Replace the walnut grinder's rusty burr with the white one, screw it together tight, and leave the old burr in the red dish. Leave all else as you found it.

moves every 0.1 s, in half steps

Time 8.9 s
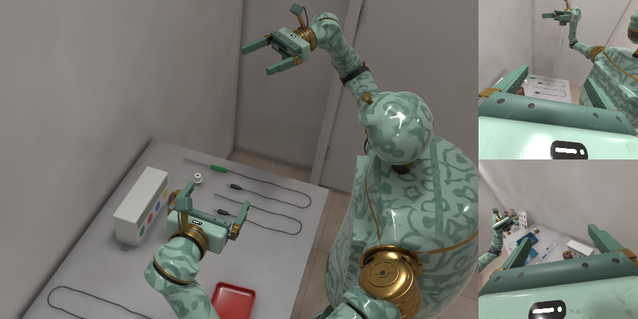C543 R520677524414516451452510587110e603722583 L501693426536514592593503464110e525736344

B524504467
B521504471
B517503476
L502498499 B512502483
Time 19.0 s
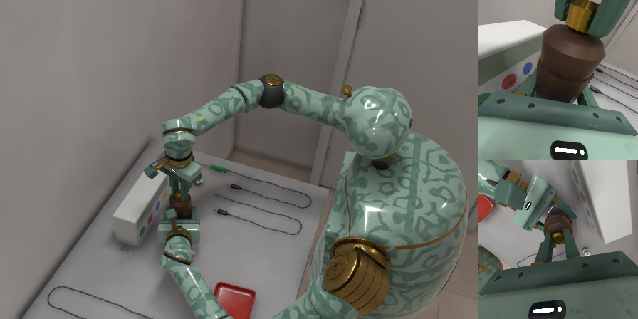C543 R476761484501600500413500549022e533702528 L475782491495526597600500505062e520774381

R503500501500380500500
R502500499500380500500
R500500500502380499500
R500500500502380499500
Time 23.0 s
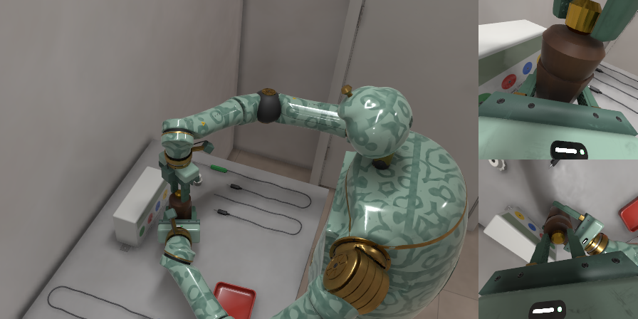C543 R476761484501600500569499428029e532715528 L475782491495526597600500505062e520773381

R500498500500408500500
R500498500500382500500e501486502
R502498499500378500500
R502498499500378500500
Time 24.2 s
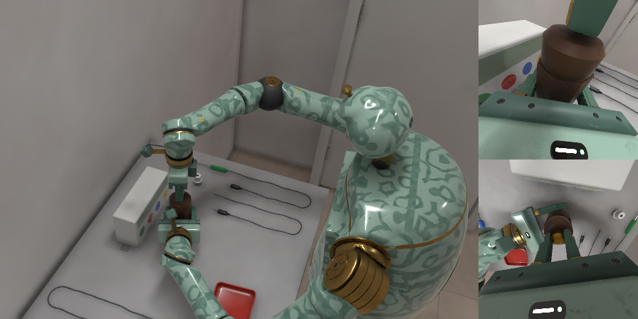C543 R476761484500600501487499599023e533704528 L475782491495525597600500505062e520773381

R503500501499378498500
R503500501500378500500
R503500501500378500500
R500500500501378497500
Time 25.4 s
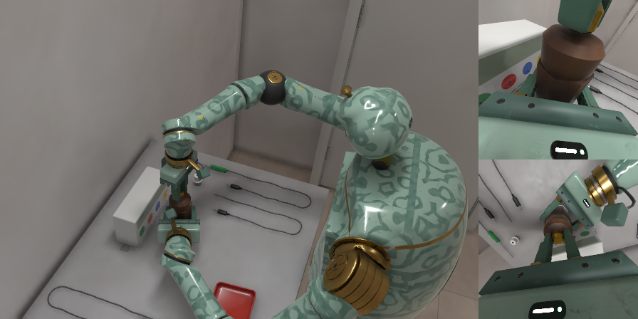C543 R476761484501600500463500407023e533699527 L475782491495526597600500505062e520774381

R500500500502472499500
hold
R500500500500500500500
R500500500500500500511
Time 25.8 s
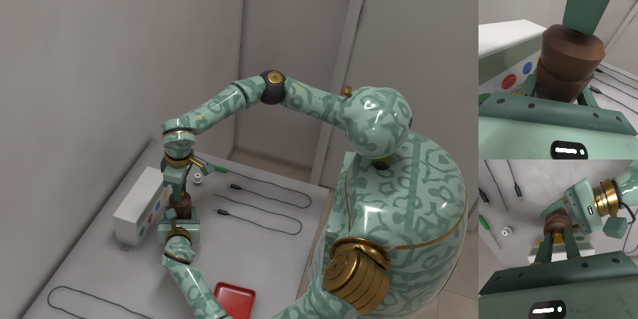C543 R476761484501600500475500403023e533698527 L475782491495526597600500505062e520774381

R500500500500502500500
R502500499500514500500
R502498499500554500500
R501498502500594500500
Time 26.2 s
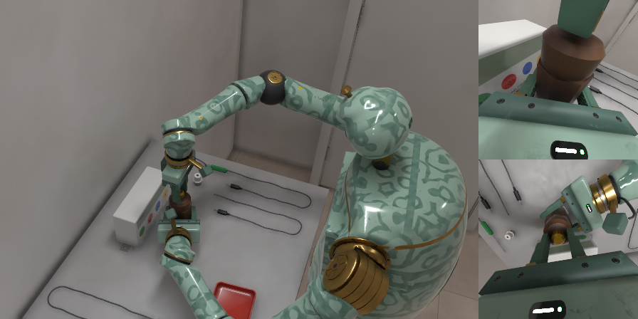C543 R476761484501600500459501409034e533699527 L475782491495526597600500505062e520774381

R501500502500616500500
R500500500500620500500
R500498500500620500500
R500498500501620502500
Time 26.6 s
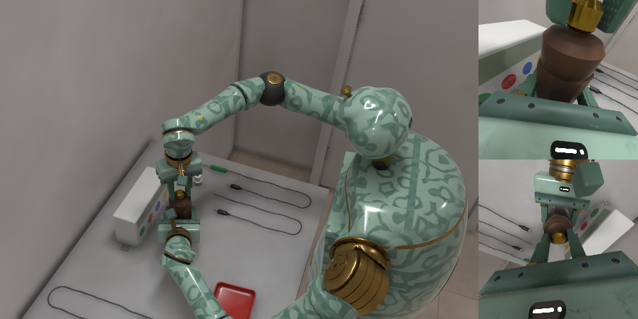C543 R476761484501600500405501470034e533700527 L475782491495526597600500505062e520774381

R500500500501622502500
R502500499500622500500
R500500500500620500500e500518504
R500500500501620502500
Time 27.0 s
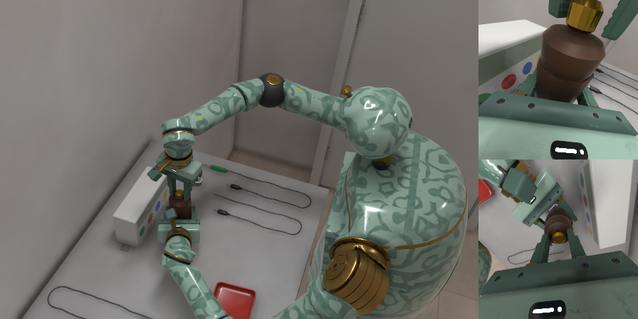C543 R476761484501600501416501554034e533702528 L475782491495526597600500505062e520774381

R500500500501622502500
R500498500498622501500
R500500500498620501500
R501500502500620500500
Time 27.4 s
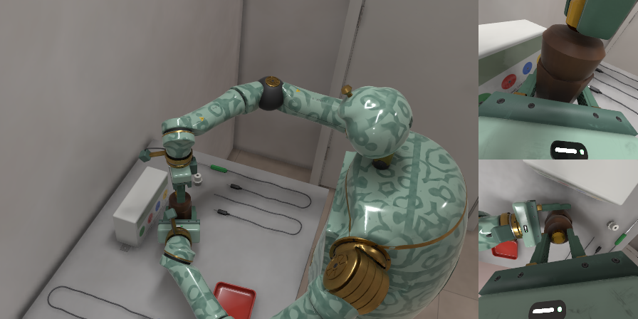C543 R476761484501600500487500599034e533705528 L475782491495526597600500505062e520773381

R502498499500620500500
R502498499500620500500
R500500500500622500500
R500500500500622500500e497520499
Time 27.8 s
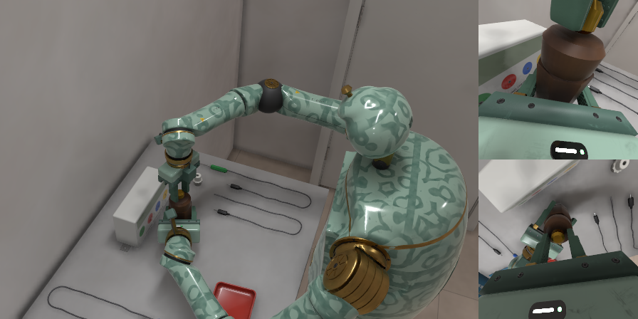C543 R476761484501600500568499573034e533707529 L475782491495526597600500505062e520773381

R500500500500620500500
R501500502500620500500
R501500502501620502500
R502500499500620500500
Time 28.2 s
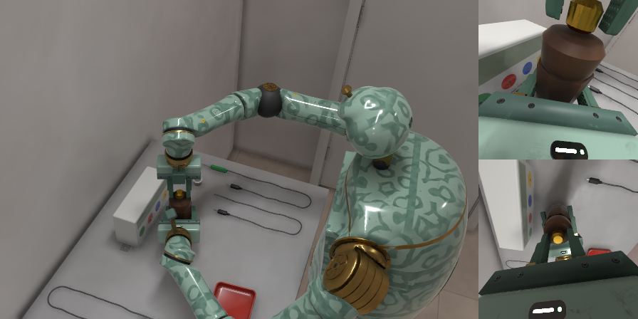C543 R476761484501600500600499495034e532711529 L475782491495526597600500505062e520773381

R500498500500620500500
R500500500500614500500
R500500500500576500500e497516495
R502500499500526500466
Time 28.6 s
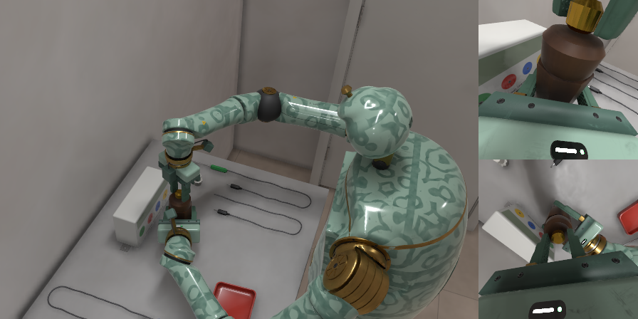C543 R476761484501600500570500428034e532714528 L475782491495526597600500505062e520773381

R502500499500460500500
R500498500500408500500
R500498500502382499500
R502498499502378499500
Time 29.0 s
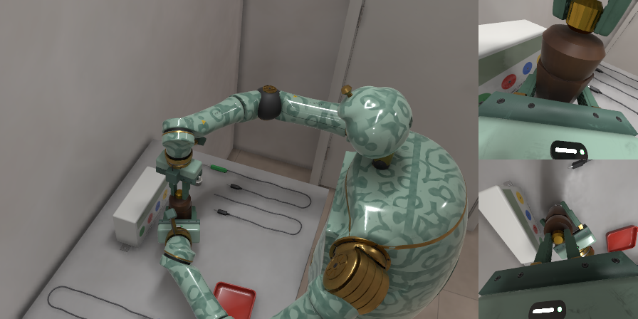C543 R476761484501600500596499472024e532712529 L475782491495526597600500505062e520773381

R502498499500376500500
R502500499500378500500
R502500499500378500500
R502500499502378499500e498490496
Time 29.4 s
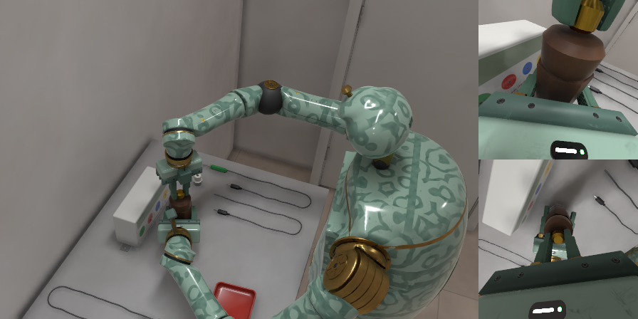C543 R476761484500600500582500557024e533708529 L475782491495525597600500505062e520774381

R502500499501378497500
R502500499501378497500
R503500501500378500500
R503500501500378500500
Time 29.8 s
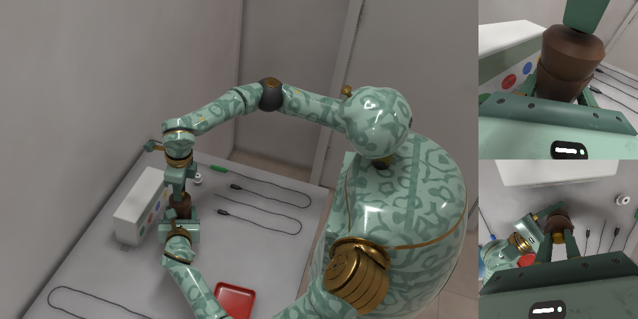C543 R476761484500600500509500600024e533705529 L475782491495526597600500505062e520774380

R502500499502378499500
R502500499502378499500
R503500501502378499500
R501500502502378499500
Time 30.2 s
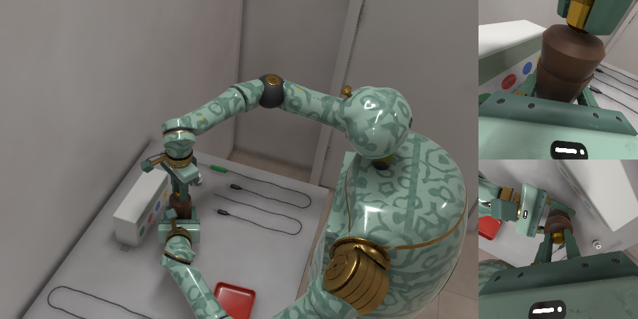C543 R476761484500600500429500570024e533702528 L475782491495526597600500505062e520774381

R501500502502378499500
R501500502502378499500
R501500502502376499500
R501500502502376499500
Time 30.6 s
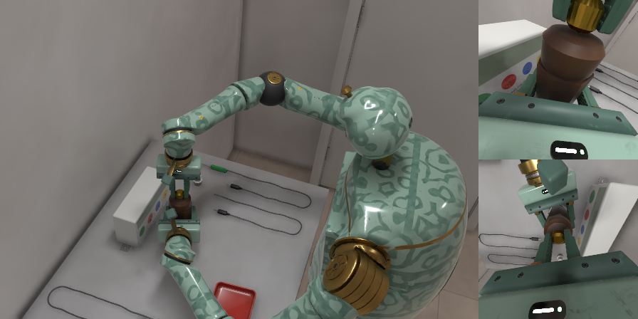C543 R476761484501600500401501489024e533700527 L475782491495526597600500505062e520774381

R500500500500378500500
R501500502500378500500e501500502
R501500502502378499500
R500500500502386499500
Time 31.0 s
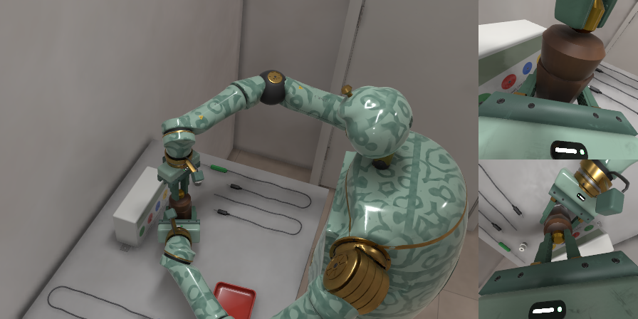C543 R476761484501600500445501416024e533699527 L475782491495526597600500505062e520773381

R500500500500426500500
hold
hold
hold
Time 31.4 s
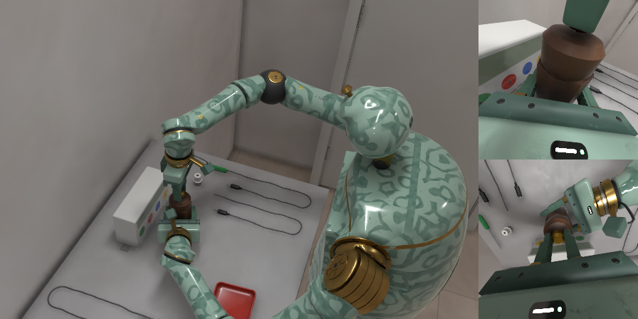C543 R476761484501600500475500403024e533698527 L475782491495526597600500505062e520773381

hold
hold
R500502500
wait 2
R500502500500502500510
R500502500500512500500
R500502500500552500500
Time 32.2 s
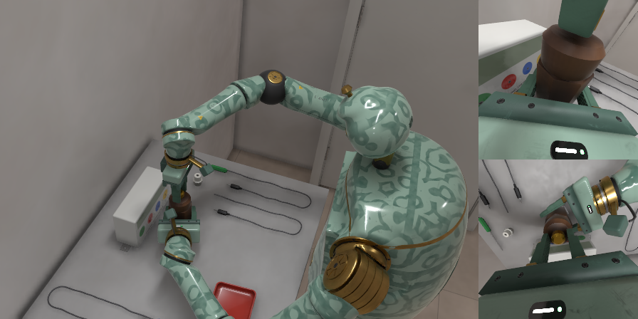C543 R476761484501600500468501405034e533698527 L475782491495526597600500505062e520773381

R500498500500596500500
R500498500500618500500
R500500500500620500500
R502500499500620500500
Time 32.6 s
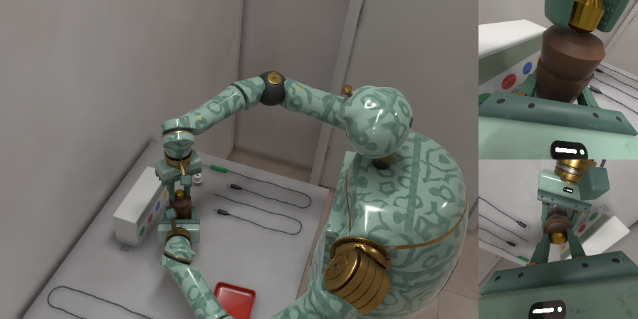C543 R476761484501600500408501460034e533699527 L475782491495526597600500505062e520773381

R502500499501620502500
R500500500501620502500
R500498500500622500500e501516506
R501498502500622500500
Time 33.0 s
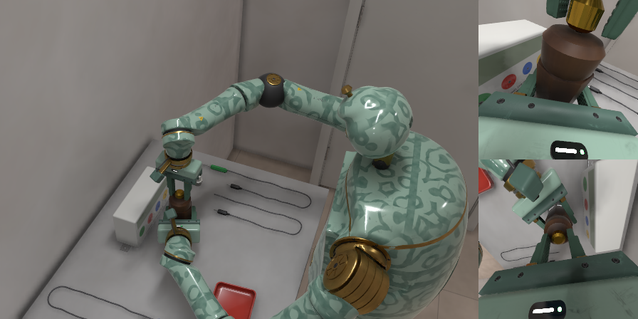C543 R476761484501600500410501545034e533701527 L475782491495526597600500505062e520773381

R501500502500620500500
R500500500501620502500
R500498500501622502500
R500500500500622500500
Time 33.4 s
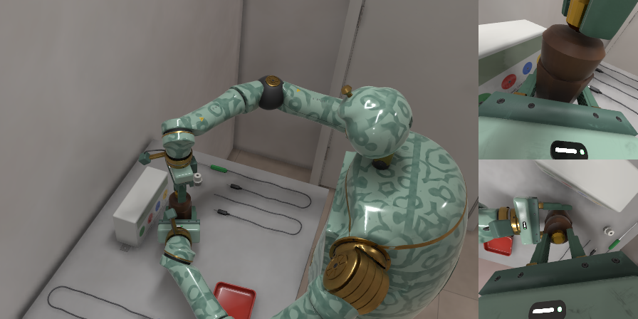C543 R476761484501600501477500597034e533703528 L475782491495526597600500505062e520773381

R500500500498620501500
R500500500501620502500
R502498499500620500500
R502500499500620500500e498522501
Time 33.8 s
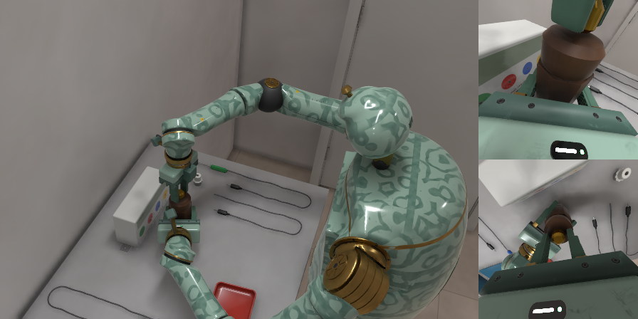C543 R476761484501600500559499581034e533706528 L475782491495526597600500505062e520773381

R501500502500622500500
R500500500500622500500
R500500500500620500500
R500500500501620502500
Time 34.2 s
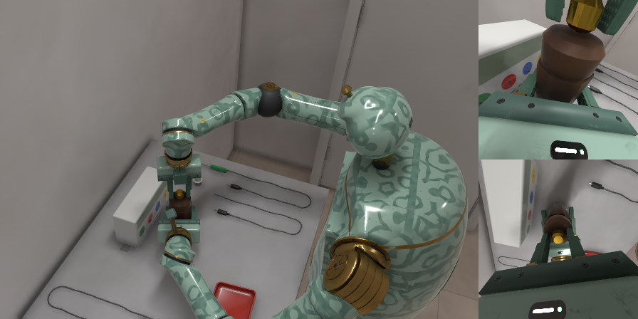C543 R476761484501600500600499506034e532710529 L475782491495526597600500505062e520773381

R500498500501620502500
R500498500500620500500
R502500499500614500500
R502500499500576500500
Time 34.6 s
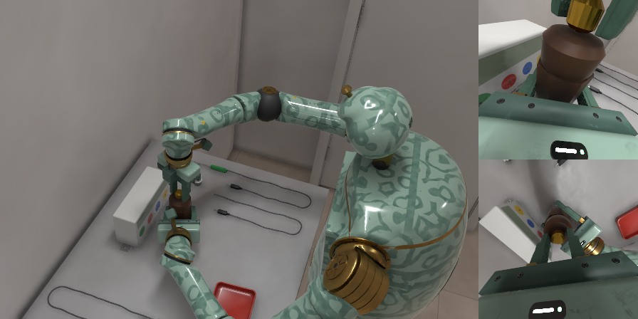C543 R476761484501600501572500431034e532713528 L475782491495526597600500505062e520773381

R500500500500526500466
R500500500500460500500
R502500499500406500500
R501500502500382500500e498488501
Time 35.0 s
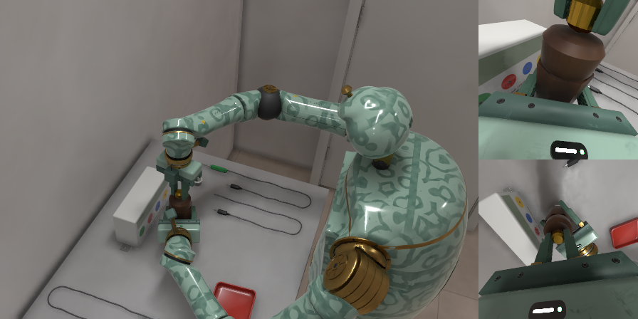C543 R476761484501600500593500462022e532712528 L475782491495526597600500505062e520773381

R501500502500378500500
R500500500500378500500
R500500500502378499500
R500500500502378499500
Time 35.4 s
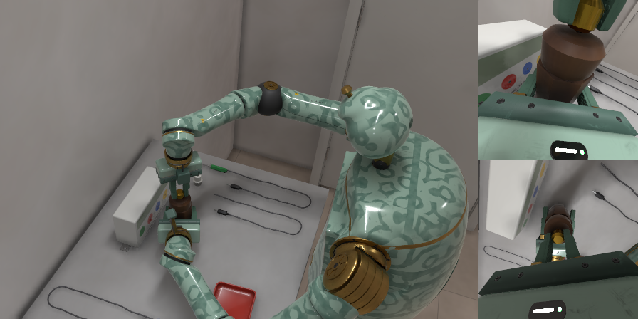C543 R476761484501600500588499547022e532709529 L475782491495526597600500505062e520773381

R500500500500378500500
R500500500500378500500
R500500500502378499500
R500500500502378499500
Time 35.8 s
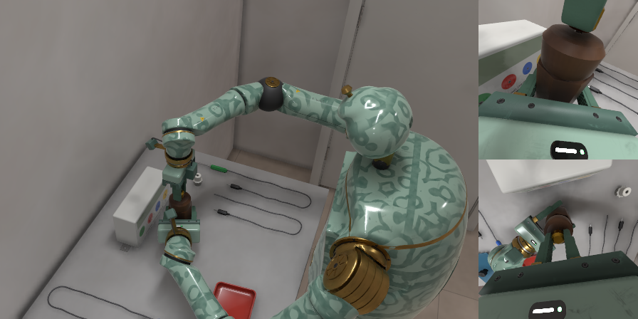C543 R476761484501600500519500598022e533705528 L475782491495526597600500505062e520773381

R500500500502378499500
R500500500502378499500
R500502500502378499500e501494497
R500502500502378499500
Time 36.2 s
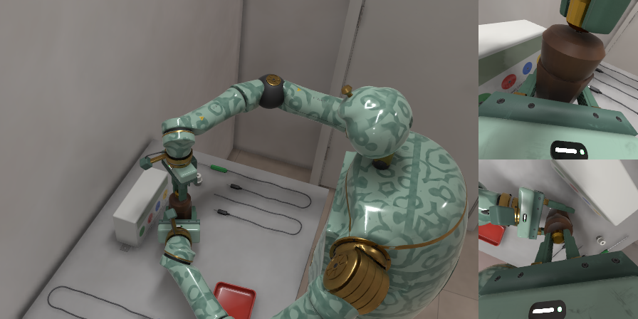C543 R476761484501600500437500577022e533703528 L475782491495525597600500505062e520774381

R500502500502378499500
R500502500500378500500
R502502499500378500500
R502502499500378500500
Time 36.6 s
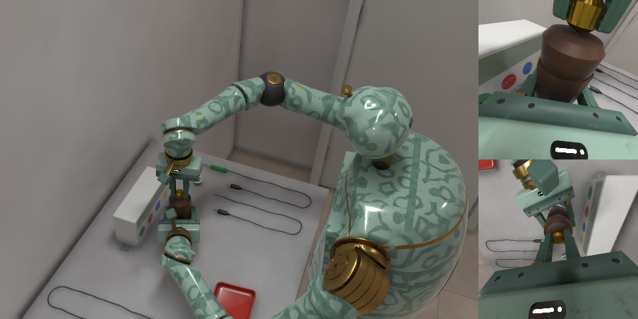C543 R476761484500600500400500500022e533700528 L475782491495526597600500505062e520774381

R500502500502378499500
R500502500502378499500
R502502499502378499500
R502502499499378498500
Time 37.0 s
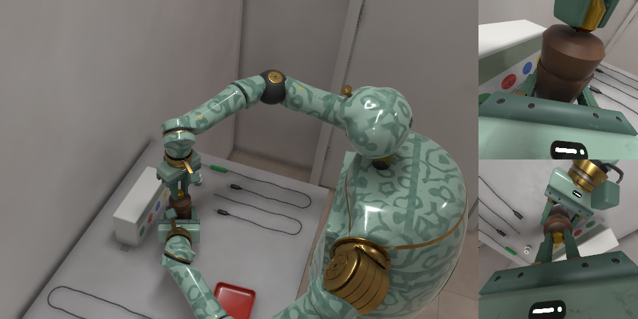C543 R476761484500600501436501423022e533698527 L475782491495526597600500505062e520774381

R500502500499384498500
R500500500500426500500
hold
R501496502500496500500
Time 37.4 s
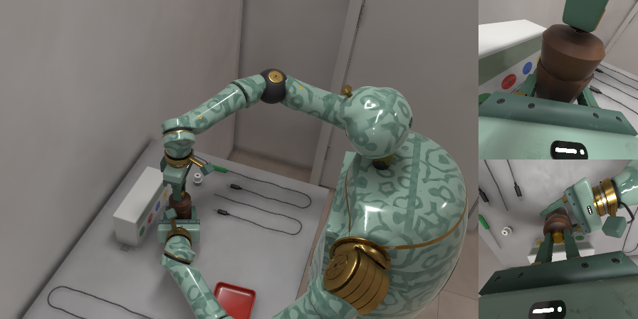C543 R476761484501600500475501403022e534697527 L475782491495526597600500505062e520774381

R503492501
R500492500
hold
hold
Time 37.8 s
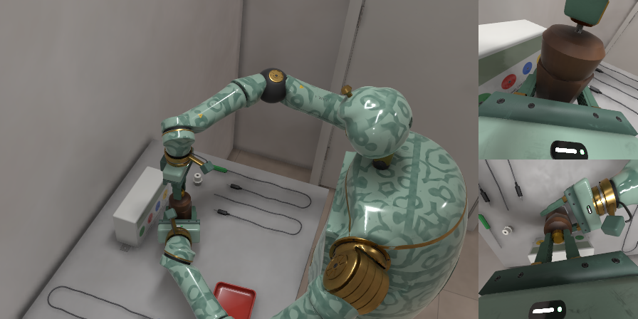C543 R476760484501600500475500403022e534697526 L475782491495526597600500505062e520774381

hold
R502480499500504500500
R508464498500510500500
R533468489500532500500e509486516
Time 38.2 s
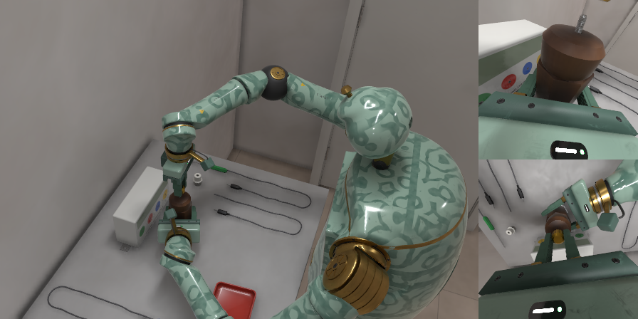C543 R477755484501600500469500405022e534694527 L475782491495526597600500505062e520774381

R559486479500554500500
R588510469500568500500
R605532464500572500500
R610552464499570498500
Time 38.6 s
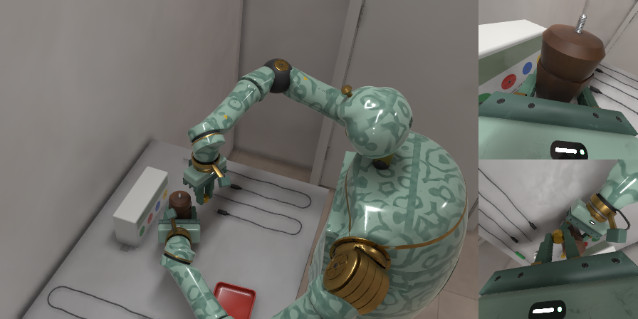C543 R495759477500600501428501430022e537694535 L475782491495526597600500505062e520773381

R605566464499564498500
R600576467499560498500
R592584469499558498500
R582594474499556498500
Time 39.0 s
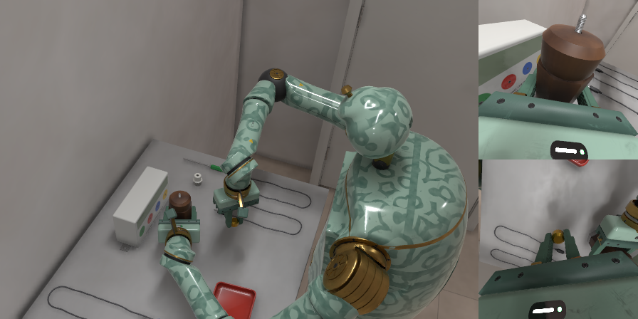C543 R515775471501600501406501467022e536705538 L475782491495526597600500505062e520773381

R569600476499552498500e494586497
R551598484500544500500
R531588490498534501500
R513566495498520501500
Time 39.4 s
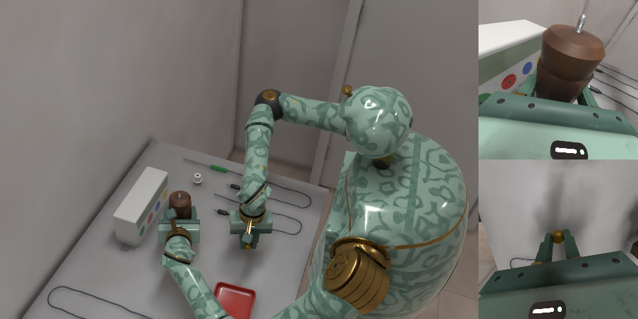C543 R525795468501600500400501495022e536721537 L475782491495526597600500505062e520773381

R504546498500510500500
R500530500
R503520501
R501510502
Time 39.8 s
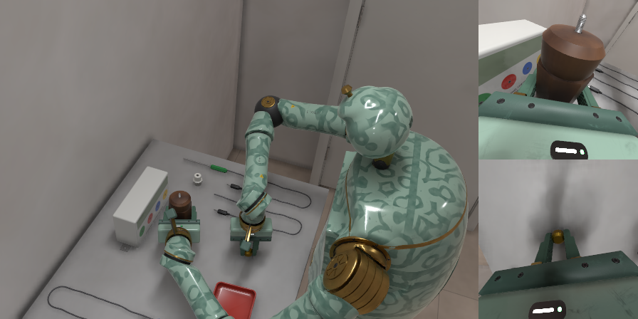C543 R525800468501600500400501497022e536726536 L475782491495526597600500505062e520773381

R500504500500500500524
hold
hold
hold
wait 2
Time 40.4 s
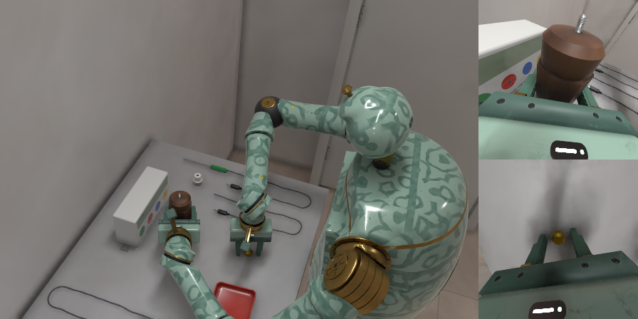C543 R525801468501600500400501497046e536726536 L475782491495526597600500505062e520773381

R500488500 L500482500
R498474501 L500458500
R496460500497506504500 L500436500
R491452500493514508500 L502428499e479482495
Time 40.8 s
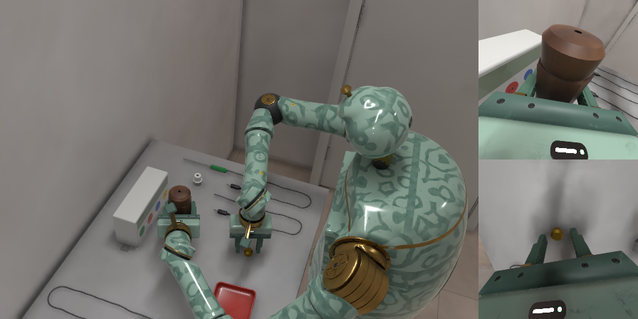C543 R524796468500600500400500499046e536724537 L475775491495526596600500505062e518771379

R474446503487522514500 L500416500e477478499
R456442508483528518500 L498408501
R446446513481532519500 L500400500
R441454518478534519500 L496398497
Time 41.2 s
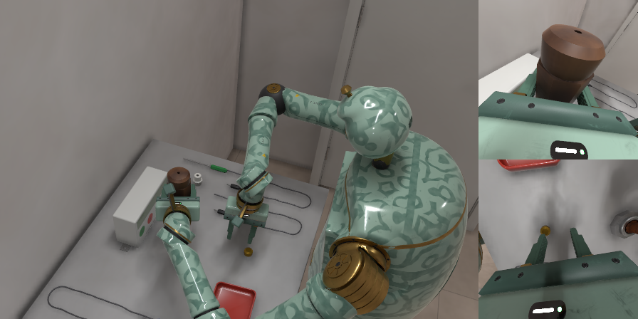C543 R516785469487599490402489519046e539720545 L475757491495526596600500505062e512765379

R438462524477534517500 L474406485
R439470530475534518500 L445426470
R439480535475532516500 L415456452
R441490538473530517500 L396480442
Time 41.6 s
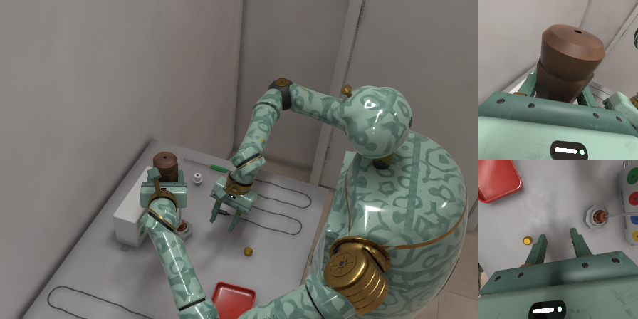C543 R503779475472593478412484544046e546724554 L464742485495526596600500505062e505756378

R443500542472530515500 L388494440500498500500
R449506544471530513500 L394498441
R451514544468530513500 L413498452
R455520543468528513500 L437498463
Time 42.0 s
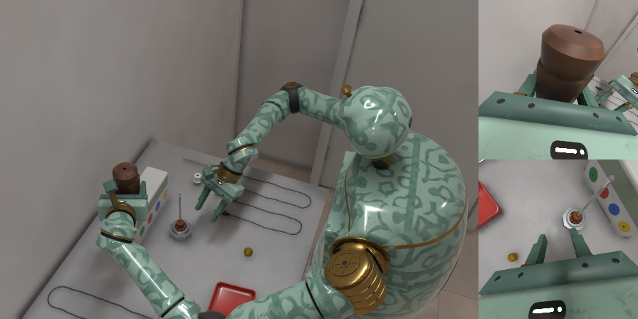C543 R492780484457584467425488565046e556733562 L442741473495525597600500505062e500748379

R463524536472524511500 L465500480
R470524528474520507500 L486500491
R476520515479516507500 L497500499
R482514505483512507500
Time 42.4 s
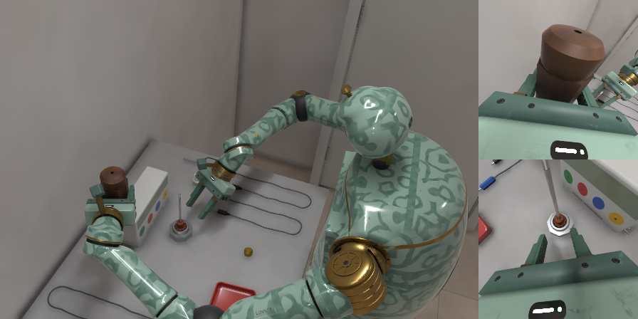C543 R485785490447574459437497577046e564742565 L437741471494526596600500506062e499746380

R490508499490508503500
R496502497496504500500
hold
hold
hold
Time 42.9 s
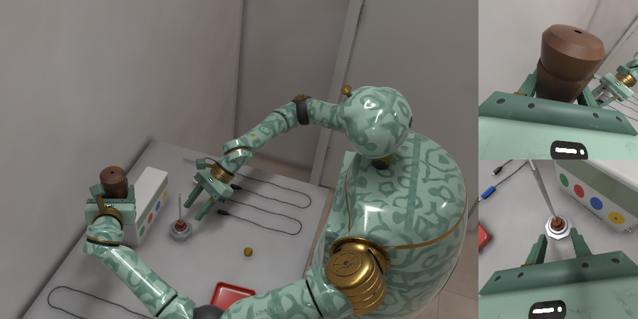C543 R483786490444572458440500580046e565745564 L437741471494526596600501506062e499745380

hold
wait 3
R489494488498500501500
R473494476
R463508470
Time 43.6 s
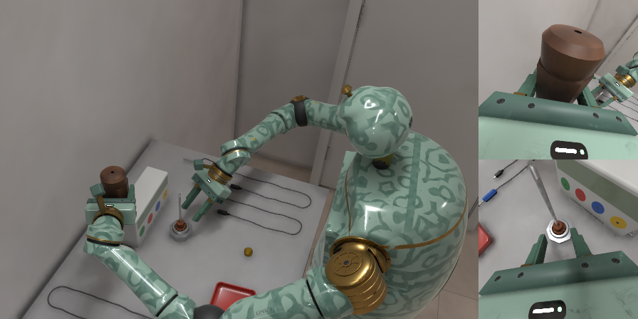C543 R481785488444571457440501580046e562745562 L438741471494526596600501506062e499745380

R464524472
R473528478
R481522485 L502498499
R491514491
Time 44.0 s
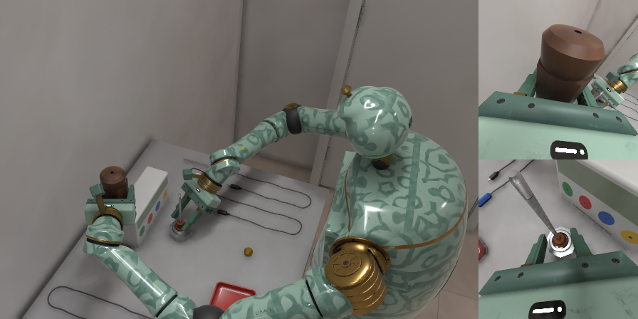C543 R474791483444571457439501580046e557748556 L437741471494526596600501506062e499745380

R497506495
hold
hold
R500498500500500500460
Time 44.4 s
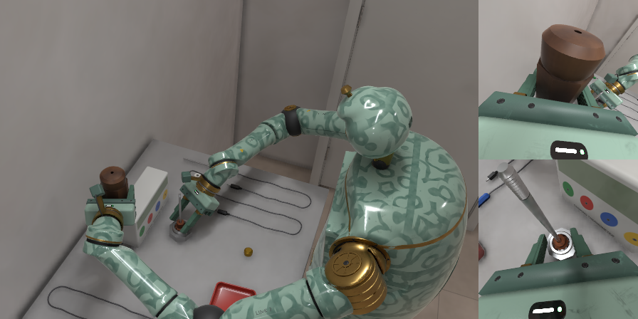C543 R474792482444571457440501580046e557749555 L437741471494526596600500506062e499745380

R500498500500500500460
R502498499500500500462
hold
hold
hold
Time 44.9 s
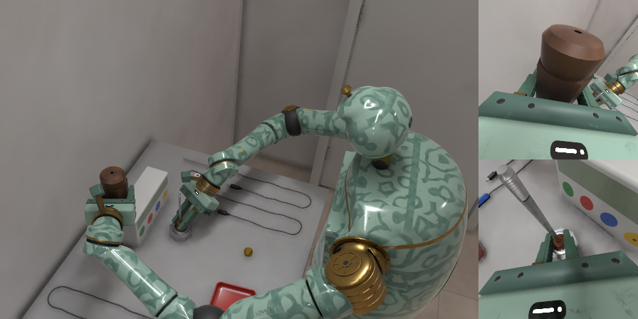C543 R474792482444571457440501580020e557748555 L437741471494526596600500506062e499746380

R503478501
R503454501
R502430499
R502416499
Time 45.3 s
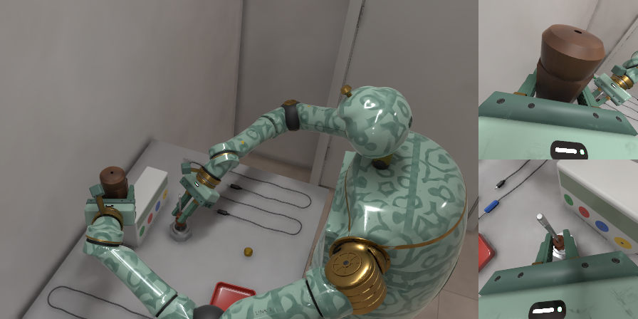C543 R474781482444571457440501580020e556745556 L437741471494526596600500506062e499746380

R502402499
R502392499
R502388499
R502394499
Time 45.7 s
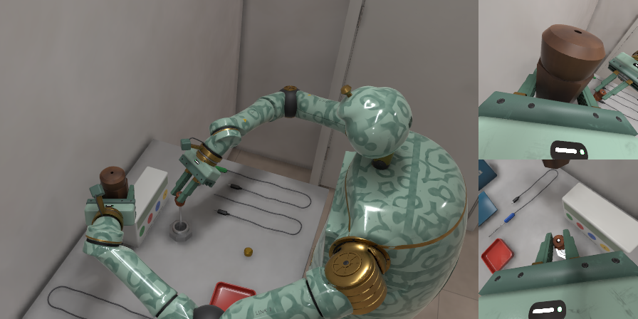C543 R474759482444571457440501580020e553733559 L437741471494526596600500506062e499746380

R502414499
R502436499
R502464499
hold
